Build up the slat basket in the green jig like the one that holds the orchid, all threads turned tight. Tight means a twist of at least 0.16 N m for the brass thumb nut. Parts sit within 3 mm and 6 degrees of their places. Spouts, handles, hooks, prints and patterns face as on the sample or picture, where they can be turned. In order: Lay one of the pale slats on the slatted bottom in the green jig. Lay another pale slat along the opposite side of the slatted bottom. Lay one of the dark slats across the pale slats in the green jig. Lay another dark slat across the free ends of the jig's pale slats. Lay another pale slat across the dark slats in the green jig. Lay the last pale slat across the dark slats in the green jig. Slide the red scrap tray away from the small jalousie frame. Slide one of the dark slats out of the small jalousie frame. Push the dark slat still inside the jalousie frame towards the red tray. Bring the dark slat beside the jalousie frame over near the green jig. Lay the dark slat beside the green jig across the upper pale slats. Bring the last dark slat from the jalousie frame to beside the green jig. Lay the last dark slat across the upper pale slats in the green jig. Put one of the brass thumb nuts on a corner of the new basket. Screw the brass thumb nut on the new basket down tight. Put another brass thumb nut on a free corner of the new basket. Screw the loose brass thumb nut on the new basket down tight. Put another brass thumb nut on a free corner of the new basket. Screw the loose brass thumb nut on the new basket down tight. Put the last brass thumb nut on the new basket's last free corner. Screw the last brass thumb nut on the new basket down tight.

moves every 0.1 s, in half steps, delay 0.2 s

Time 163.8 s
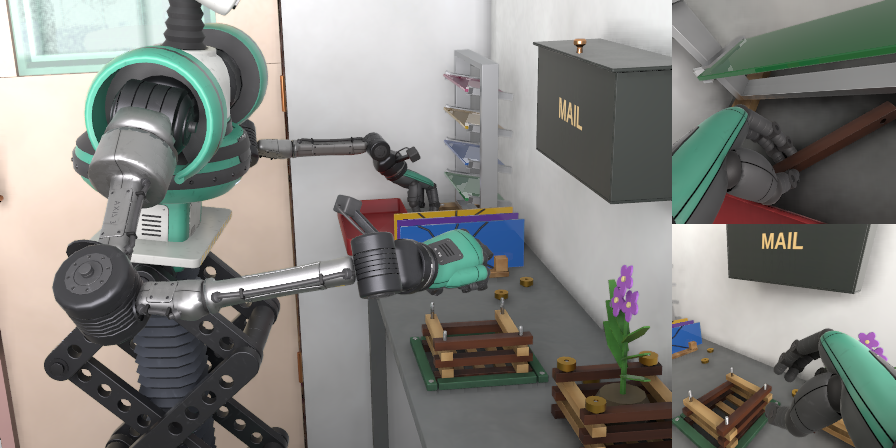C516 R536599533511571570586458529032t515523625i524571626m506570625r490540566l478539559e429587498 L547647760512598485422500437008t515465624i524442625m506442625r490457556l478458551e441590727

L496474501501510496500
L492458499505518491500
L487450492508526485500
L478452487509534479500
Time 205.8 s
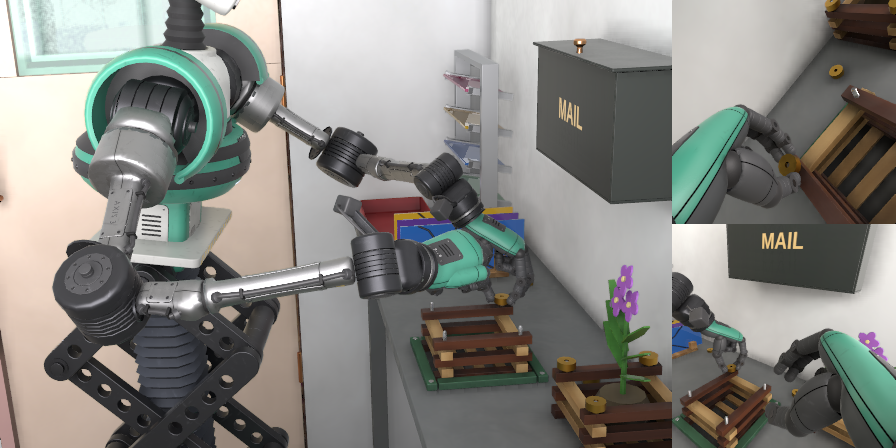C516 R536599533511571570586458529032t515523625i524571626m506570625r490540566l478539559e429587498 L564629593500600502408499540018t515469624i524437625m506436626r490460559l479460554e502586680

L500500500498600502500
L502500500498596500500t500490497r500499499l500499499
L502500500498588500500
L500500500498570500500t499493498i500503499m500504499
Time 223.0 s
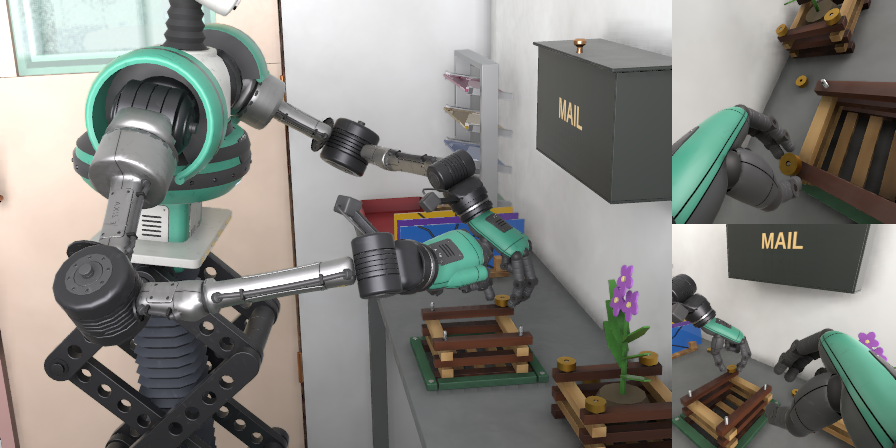C516 R536599533511571570586458529032t515523625i524571626m506570625r490540566l478539559e429587498 L564629594500600501410499543028t515474624i524431626m506431625r491460559l478460553e502586678

L500498500502404498500t500495500i500506500m500505500r500500505l500500504
L496500499502416500500r500500503l500500502e499496419
L496500499502440500500i500506500m500505500
L498500500502470500500t501500500i500506500m500505500
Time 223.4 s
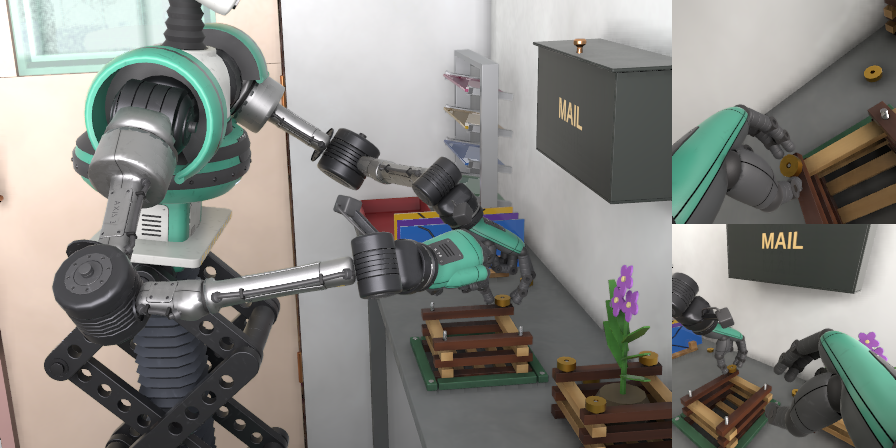C516 R536599533511571570586458529032t515523625i524571626m506570625r490540566l478539559e429587498 L564629593500600500405500468022t515472624i524435626m506435625r490460565l479461559e502587662

Lt501501500i500501500m500505500
Lt501497499i499503499m500501499
Lt501491498i499504498m500501498r500500499l500500499
L498500500502516502500t501488497i499506498m500502498r500500497l501500497
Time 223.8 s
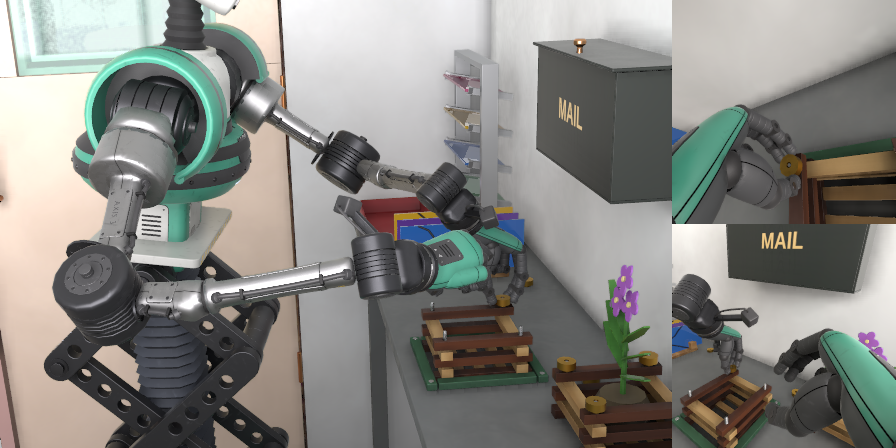C516 R536599533511571570586458529032t515523625i524571626m506570625r490540566l478539559e429587498 L564629593500600500410500455020t514473625i524437626m506438626r490460566l479461559e502586658

L498500500502544502500t501491498i499505499
L500500502500570500500t501493498r500500497
L500500502498588500500i499506498r500500497l501500497
L500500502498598502500e505488583
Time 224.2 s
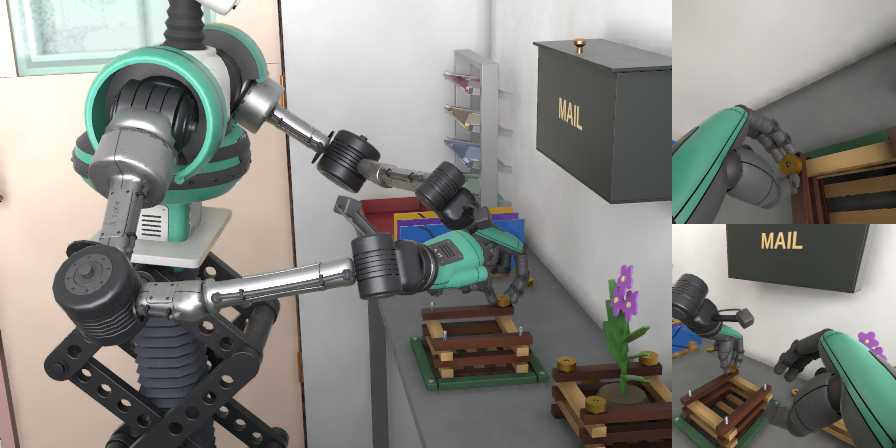C516 R536599533511571570586458529032t515523625i524571626m506570625r490540566l478539559e429587498 L564629593499600502403500475018t514470624i524436626m506437625r490460563l479461557e503587666

L500500500500600502500t501491498i499507498m500504499r500500497
L500500500498600502500t501490498i499508498r500500497l500500498
L500500502498600502500
L500500502498598502500r500499498l500499498
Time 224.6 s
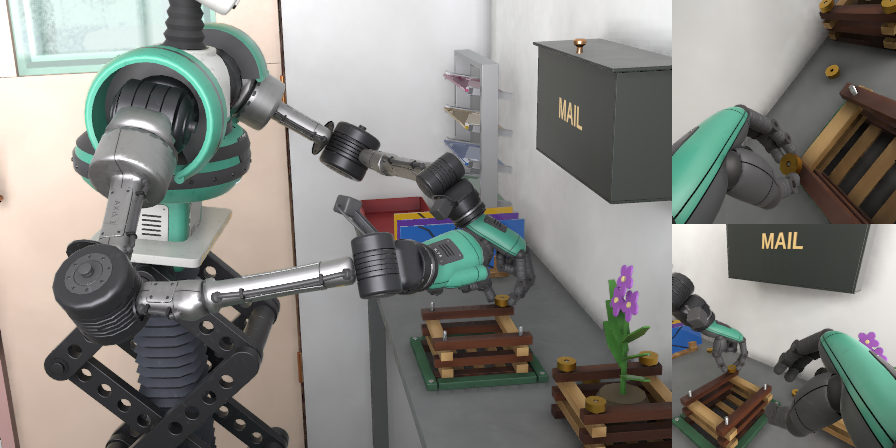C516 R536599533511571570586458529032t515523625i524571626m506570625r490540566l478539559e429587498 L564629593499600502415498552018t514470624i524437626m506438625r490460560l479461554e504584681

L502500500498596500500
L502500500498592502500r499499498
L502500500498584502500
L500500500498564502500t501494498i499504499m500502499r500500499
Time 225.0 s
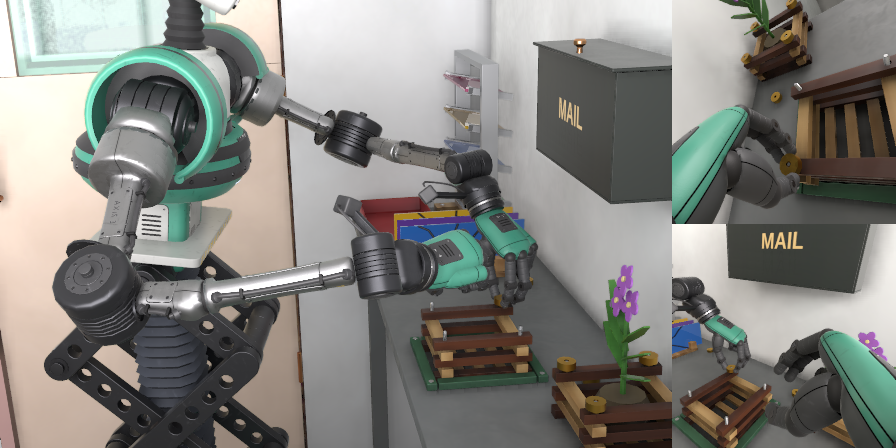C516 R536599533511571570586458529032t515523625i524571626m506570625r490540566l478539559e429587498 L564629593500600502461498592017t514470624i524437626m506438625r491459558l479460552e506579681

L498498500498536500500t500499500i500501500m500501500r501500501
L498500500500498500500t500501500i500499500m500499500
L498500500502458500500t500501500i500498500m500498500r500500501
L498500500502430498500t500502500i500497500m500497500
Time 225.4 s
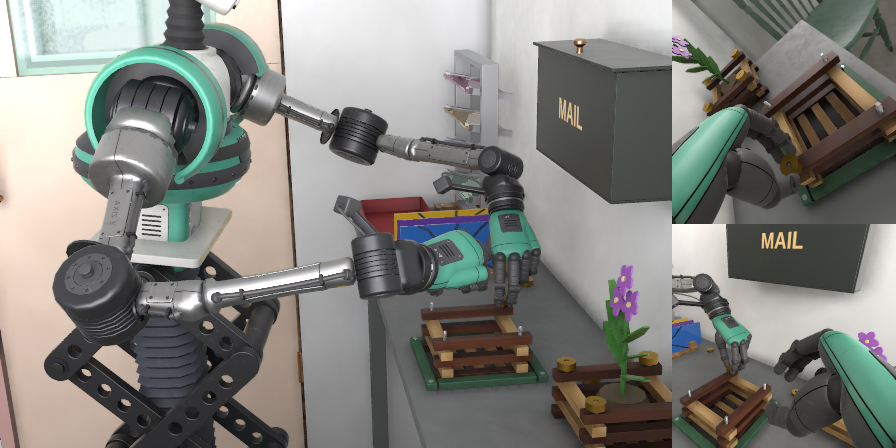C516 R536599533511571570586458529032t515523625i524571626m506570625r490540566l478539559e429587498 L564629593499600500498500600019t514471624i524436626m506438625r491459557l479460552e508578676

L498500500500414498500t501502500i500497500m500497500e481522536
L500498500498406498500t501504500i500496500m500496500
L500498500500402500500t500503500
L500498498500400500500t500501500r500500502l500501502
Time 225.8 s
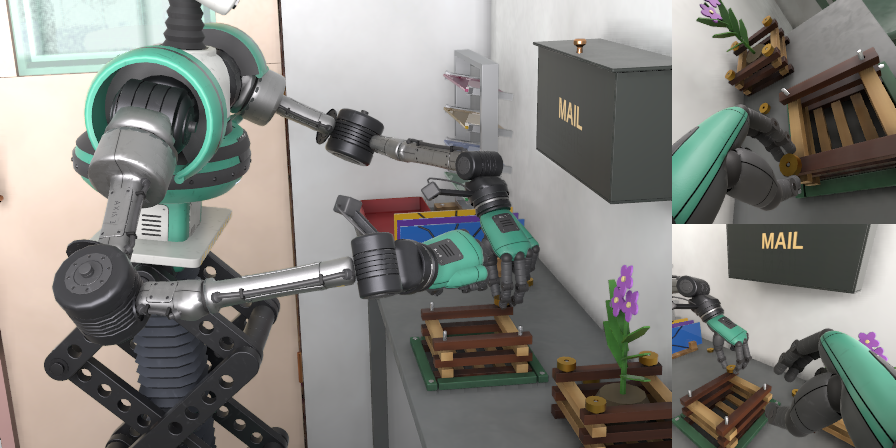C516 R536599533511571570586458529032t515523625i524571626m506570625r490540566l478539559e429587498 L564629594500600501440499580026t514474624i524433626m506434625r491459558l479460552e504582683

L500498498500398498500l499500504
L500500500502398498500t501500500r499499504l500501505e498518439
L500500500502400498500r499500504l500500503
L500500498502404498500t501495500i499506500m500504500r500501506l501500504e501502415
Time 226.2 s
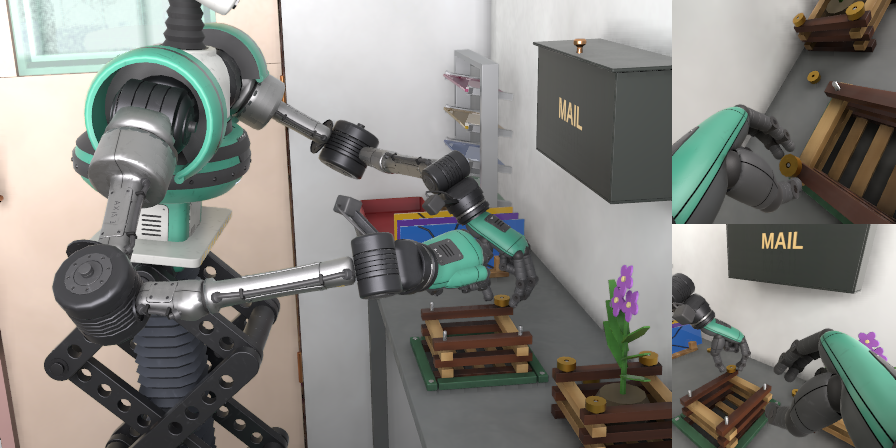C516 R536599533511571570586458529032t515523625i524571626m506570625r490540566l478539559e429587498 L564629593499600500404499529029t514475624i524431626m506432625r491459560l478461555e503587675

L498498498502412500500i499507500m500505500r500501504
L496498499502432500500t500495500i500507500
L496500501502464500500t500501500i500507500m500505500l500500501
Lt500499499i500502499m500501499
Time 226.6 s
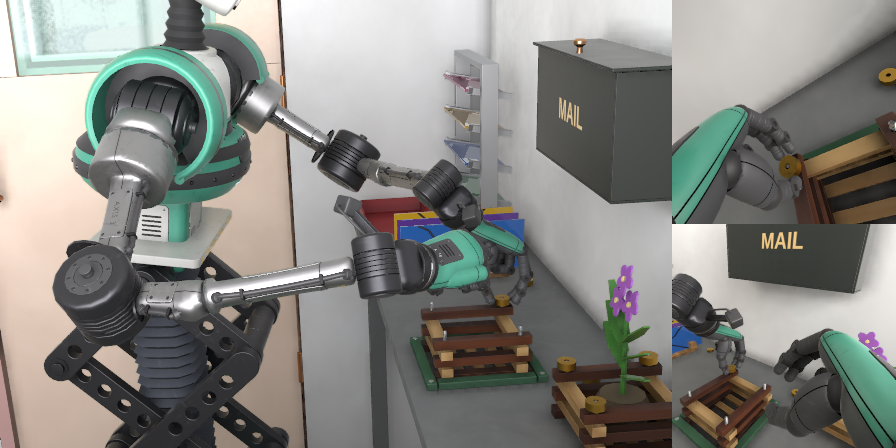C516 R536599533511571570586458529032t515523625i524571626m506570625r490540566l478539559e429587498 L564629593500600500407500464021t515472625i524436626m506435625r490460566l479461559e502587659

Lt501494499i499504499m500503499r500500499l500500499
Lt501489498i499505498m500504498r500500497l500500497
L498500500502512500500t501490498l501500497
L500500500500538500500t500493498i499505498r500500497
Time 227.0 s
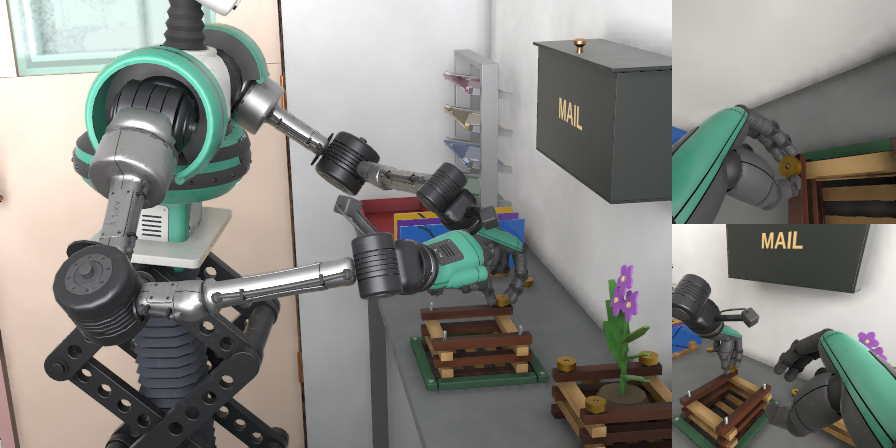C516 R536599533511571570586458529032t515523625i524571626m506570625r490540566l478539559e429587498 L564629593500600501411500455018t515471624i524438626m506436625r490460565l479461558e502587658

L500500500500566502500r500500497l501499498e505500565
L500500502500586502500l500500498
L498500502500596502500t500491498r500500497l500500498
L498500502498600502500t500490497i499505498m500504498r500500497l500500498e504484577
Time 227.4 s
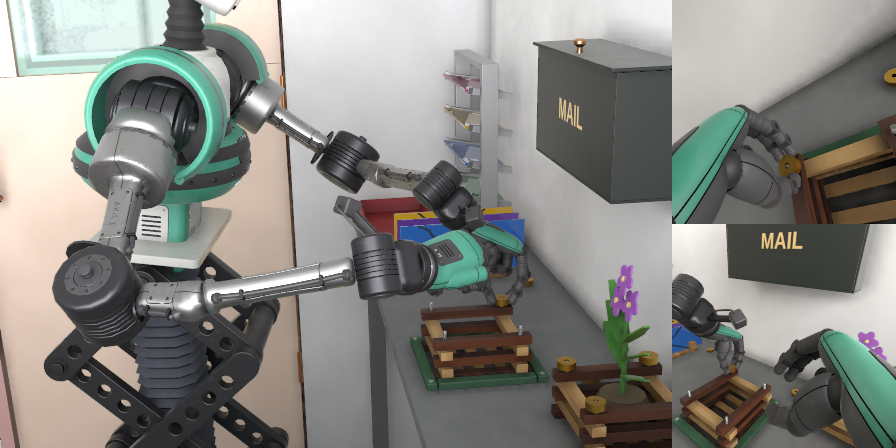C516 R536599533511571570586458529032t515523625i524571626m506570625r490540566l478539559e429587498 L564629593500600502401500487018t515471624i524439625m507436625r490460562l479460556e503587669

L500500502498600502500t500490497i499506498m499505498l500499498
L500500502498600500500r500499498l500499498
L500500502498600500500r500499498l500499498
L502498502498598502500
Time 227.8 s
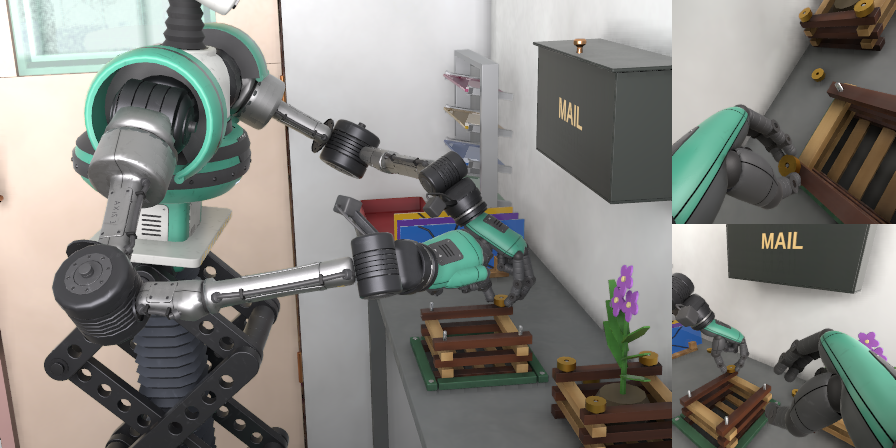C516 R536599533511571570586458529032t515523625i524571626m506570625r490540566l478539559e429587498 L564629593500600502423498564017t515470624i524439625m506436625r490460558l478460553e504583682

L502498500498594502500
L502498500498584502500r500499499l500499499
L502498500498568502500t500493498i499504499m500503499
L502498500498542500500t500498500i500501500m500501500r500500501l500500501
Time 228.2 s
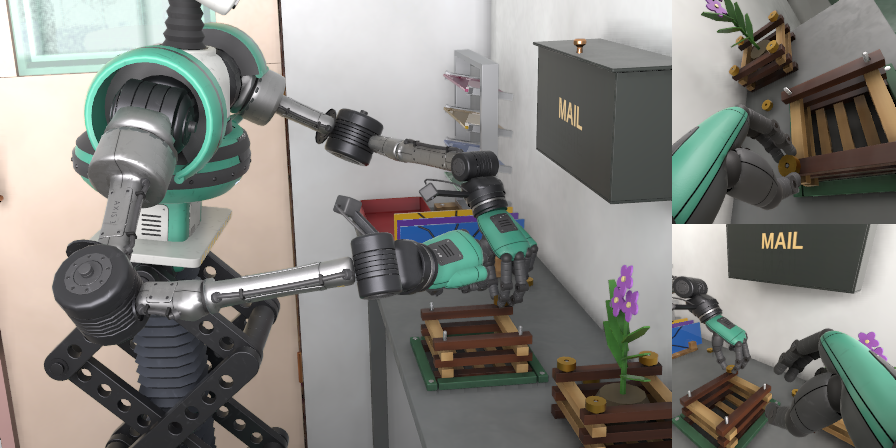C516 R536599533511571570586458529032t515523625i524571626m506570625r490540566l478539559e429587498 L564629593500600502473498596017t515470624i524439625m506437625r490459557l478459552e507579680

L502498500498508500500t500501500i500499500m500499500r500501501l500501501
L502498500500462500500t500501500i500498500m500498500
L500500502502426500500t500501500i500498500m500497500
L498500500500408500500t500502500i500497500m500497500e472542529
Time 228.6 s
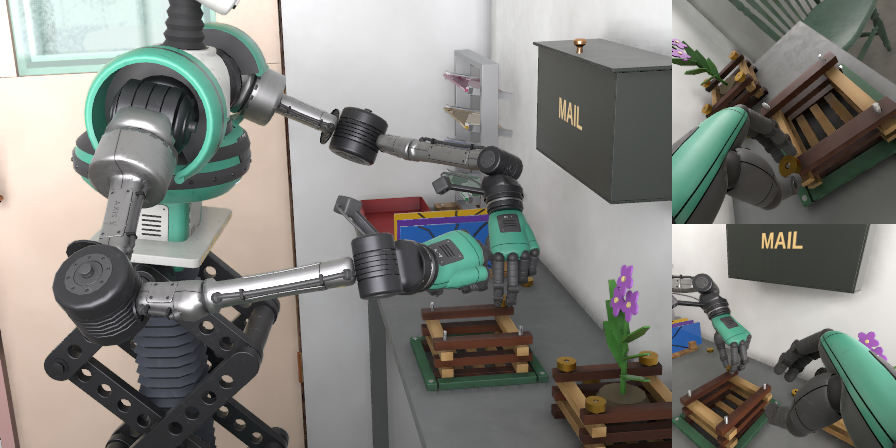C516 R536599533511571570586458529032t515523625i524571626m506570625r490540566l478539559e429587498 L564629593500600501486499599021t515472624i524437625m506435625r491460557l478459552e507578678

L500500500500398500500i500497500m500497500e467554506
L500500500500392500500
L500496498500392498500t500496500i500504500m501503500r500500509l501502508
L498498498500402498500
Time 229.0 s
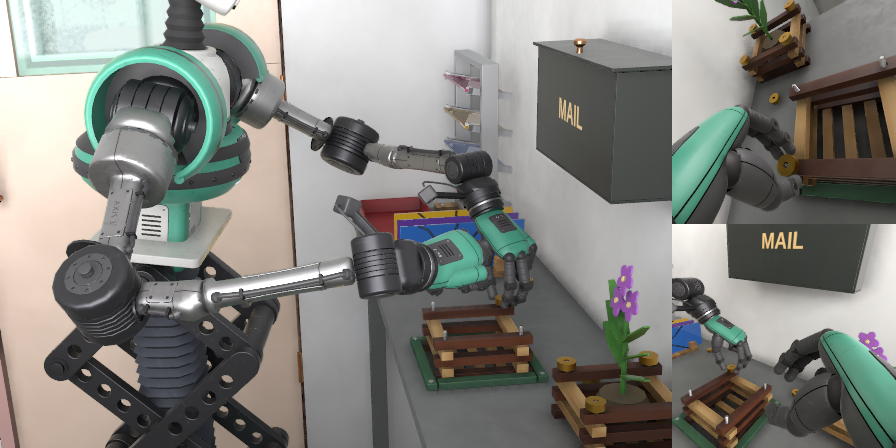C516 R536599533511571570586458529032t515523625i524571626m506570625r490540566l478539559e429587498 L564629594499600501431498572025t515474624i524434625m506432625r491460557l478459552e502587681

L498498500502420498500t500495500i500505500m500504500
L500500502502454498500t500499500i499499500m500499500
Lt501496499i499502499m500502499r499500500
Lt501492498i499504499m500504499r500500497l500500498
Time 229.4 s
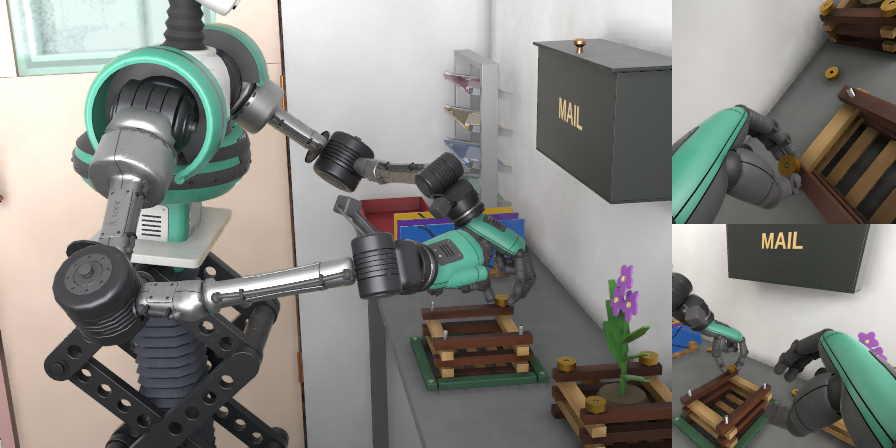C516 R536599533511571570586458529032t515523625i524571626m506570625r490540566l478539559e429587498 L564629593500600501401500517020t515471624i524437626m506434626r491460566l479461560e500591673

Lt501489497i499507498m500506498l501500497
Lr500500497
Lt501489497i499507498r500500497l501499497
L498500500500512502500r500500497
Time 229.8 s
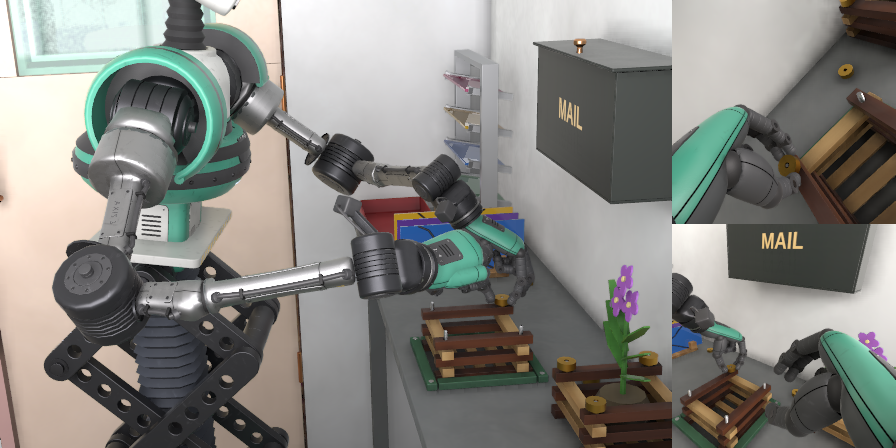C516 R536599533511571570586458529032t515523625i524571626m506570625r490540566l478539559e429587498 L564629594500600501401500514019t515470624i524438625m506435625r490460564l479461558e500591672

L498500500500538502500r500500497l500500498
L498500500500562500500t500493498i499504499m500503499r500500497l500500498
L500500502500576500500l500500498
L500500502500582502500t500492498i499505499m500504499r500499497l500499498
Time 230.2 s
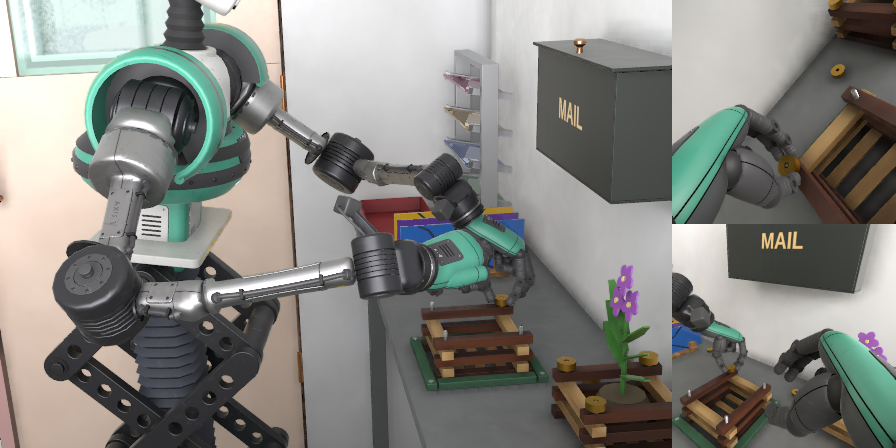C516 R536599533511571570586458529032t515523625i524571626m506570625r490540566l478539559e429587498 L564629593499600501405499532018t516470624i524438625m506435625r490460561l479461555e500590677

L500500502498584502500t501490498l500499498
L500500502498586502500t501489497i499506498m500505498
L500500502498586500500r499499499l500499499
L502500500498580500500t500489497r499499499l500499499
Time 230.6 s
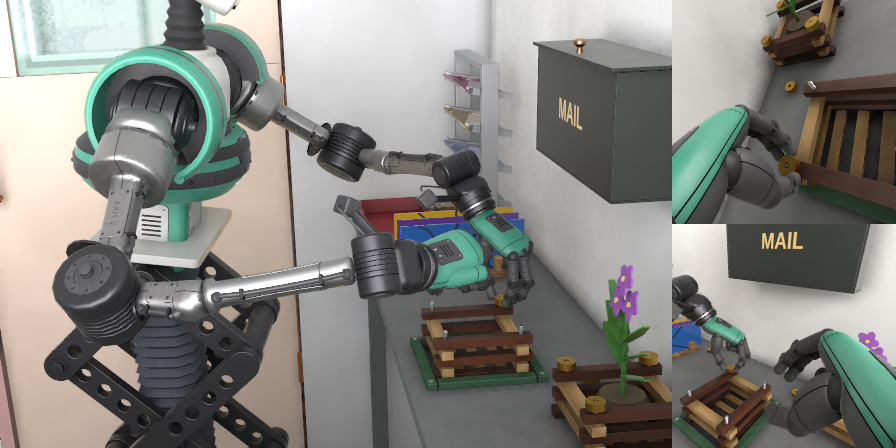C516 R536599533511571570586458529032t515523625i524571626m506570625r490540566l478539559e429587498 L564629594499600502447498585018t516470624i524438626m506435625r491459557l479460552e503585682

L502500500500572500500m500504499
L500498500500554500500t499495499i500503500m500502500
L502498498500530500500t499500500i500501500m500499500r501501501l500501501
L502500498500492500500t499501500i500499500
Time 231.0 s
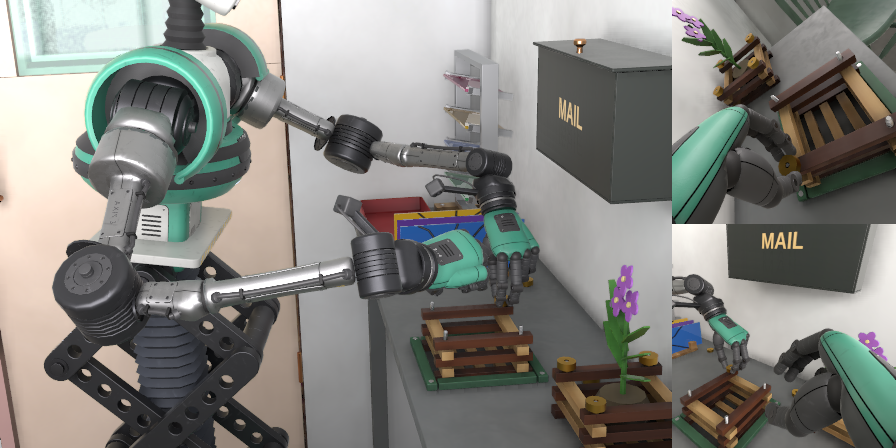C516 R536599533511571570586458529032t515523625i524571626m506570625r490540566l478539559e429587498 L564629594500600501495499600018t517470624i524438625m506435625r490458557l478459551e506581676

L502500500500450500500t499501500i500498500m500498500
L500500502500422500500t499502500i500497500m500497500e478526541
L498500500500406500500t500502500i500497500m500497500
L500500498500398498500t500503500i499497500e475534509
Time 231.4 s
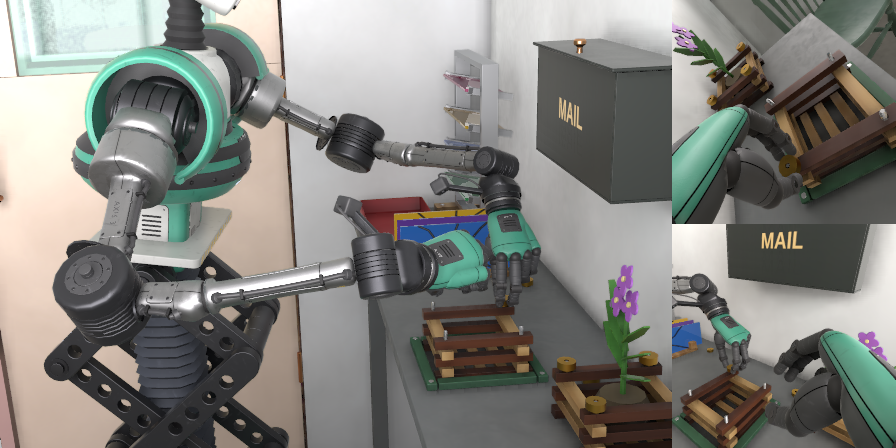C516 R536599533511571570586458529032t515523625i524571626m506570625r490540566l478539559e429587498 L564629594499600501475499597022t516472624i524436626m506434625r491459558l478460552e504583680

L500500498500394498500m500500499
L498498498500398498500t499494500i500506500m500504501r499500508l501501507
L498498500500408498500t499494500m500504501
L498498500500430498500i500507500
